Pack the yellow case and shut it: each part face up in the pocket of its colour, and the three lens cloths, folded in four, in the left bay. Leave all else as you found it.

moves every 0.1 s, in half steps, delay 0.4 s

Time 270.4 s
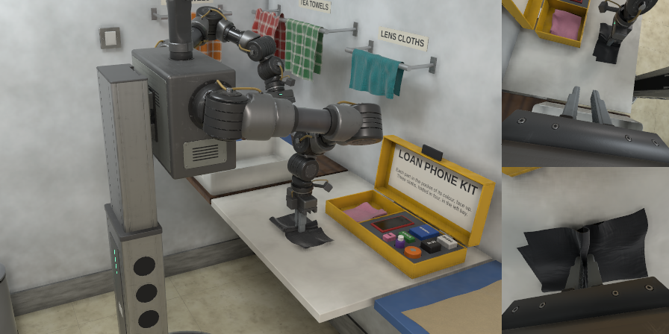C523 R538717631500600501546501411003e572615591 L527658704523586455411500455022e457576761

R501440498499494502500
R501442498498494499500
R504452500498488499500
R504462500500480500500
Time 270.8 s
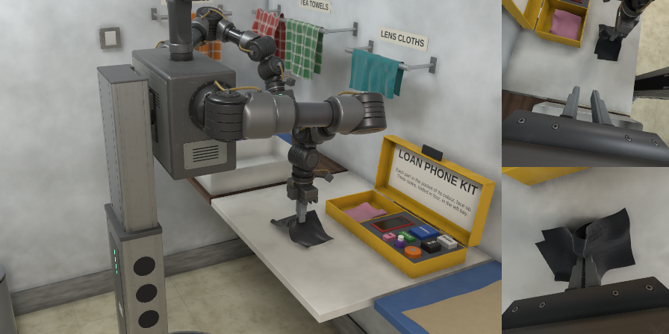C523 R538707630500600501547501411003e573606591 L527658704523586455411500455022e457577761

R505472498500472500500
R508480498500468500500
R510482499500466500500
R507484499499466502500e501478494
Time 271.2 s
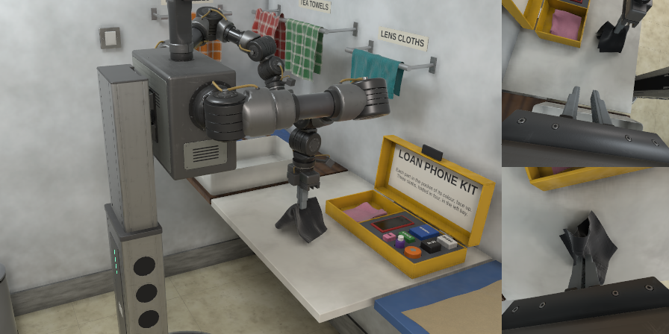C523 R539696630500600500552500414003e574597591 L527658704523586455411500455022e457577761

R507484499500464500500e500474496
R507484499500464500500
R510484499500464500500
R512486500500464500500
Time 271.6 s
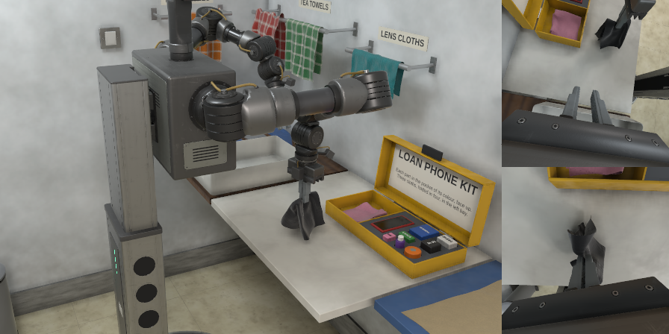C523 R540691630500600501569500427003e574592589 L527658704523586455411500455022e457577761

R512488500500466500500
R511490501500466500500
R512490502500464500500
R512492502500464500500
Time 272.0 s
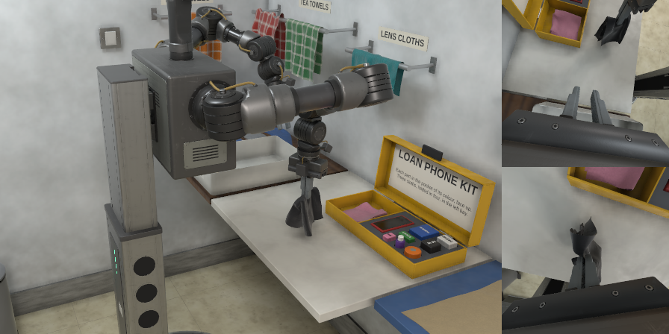C523 R542687630500600500585501447003e574588588 L527658704523586455411500455022e457576761

R515494502500466500500
R515494502500466500500
R516496504500464500500
R516498504500464500500
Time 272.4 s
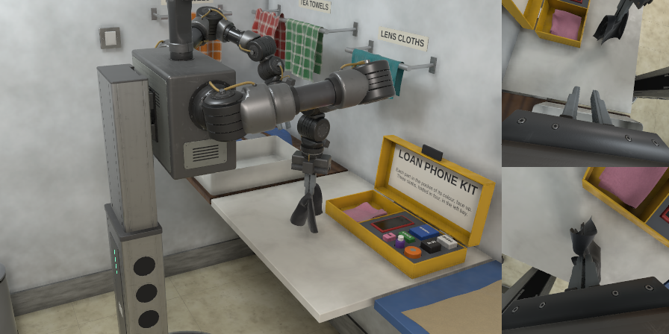C523 R544685630500600500595501470003e574586587 L527658704523586455411500455022e457576761

R516500504500464500500
R516500504500466500500
R516500504500466500500
R516500504500464500500e497488501
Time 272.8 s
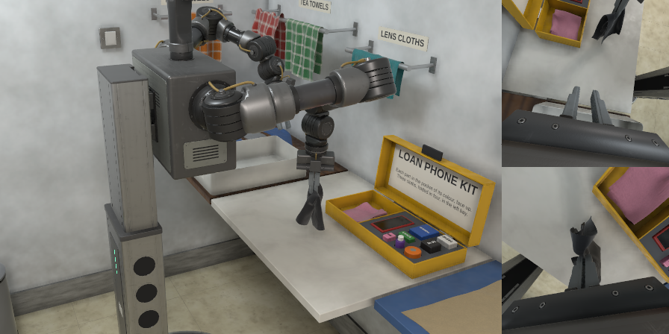C523 R547684631499600500600501494003e574584586 L527658704523586455411500455022e457576761

R518500505500464500500
R518498505500466500500
R512498502500474500500
R509500500500482500500
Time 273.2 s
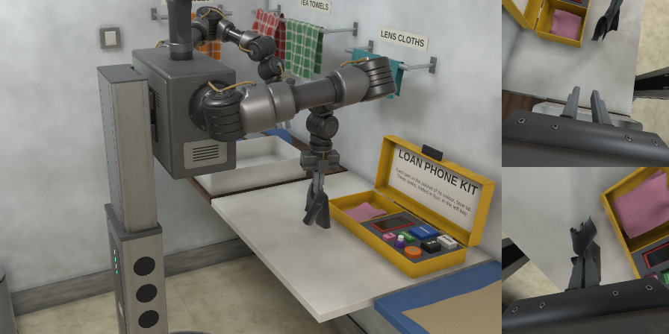C523 R551684632499600500598501519003e574583585 L527658704523586455411500455022e457576761

R504500500500490500500
hold
hold
hold
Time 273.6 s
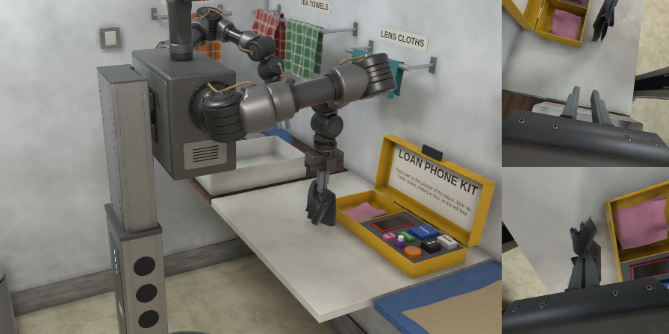C523 R554684633499600499591501541003e574582585 L527658704523586455411500455022e457577761

hold
hold
R498500499
hold
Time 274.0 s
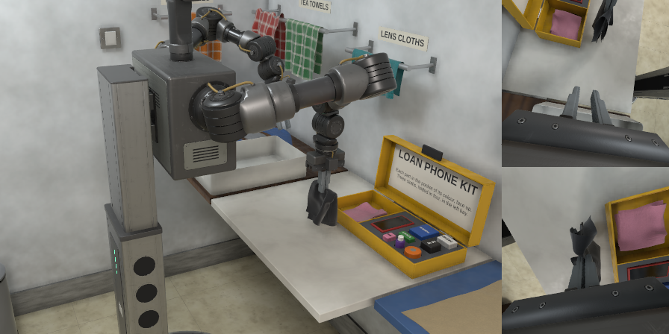C523 R555684633499600499589501545003e574582585 L527658704523586455411500455022e457577761

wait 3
R510504503
R520508509500500504500
R532512516499500506500
R539514520496500507500
R543514522496498507500
R543514522496500507500
